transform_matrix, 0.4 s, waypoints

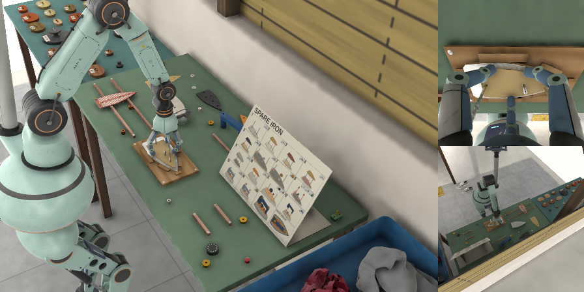R 356 -65 37, -2 -1 -100, -58 -82 2, 68, tips 0 -38 146, 26 18 146, -49 28 148. Base. Camera -374 -1370 1246, 46 62 -63, 80 -60 0
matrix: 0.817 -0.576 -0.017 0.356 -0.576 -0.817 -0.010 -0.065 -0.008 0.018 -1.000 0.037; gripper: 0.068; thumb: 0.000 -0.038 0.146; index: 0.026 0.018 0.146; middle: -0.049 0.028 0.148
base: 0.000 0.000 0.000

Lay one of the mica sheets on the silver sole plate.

matrix: 0.817 -0.577 -0.016 0.356 -0.577 -0.817 -0.010 -0.065 -0.007 0.018 -1.000 0.036; gripper: 0.071; thumb: 0.000 -0.047 0.146; index: 0.026 0.013 0.146; middle: -0.057 0.033 0.148
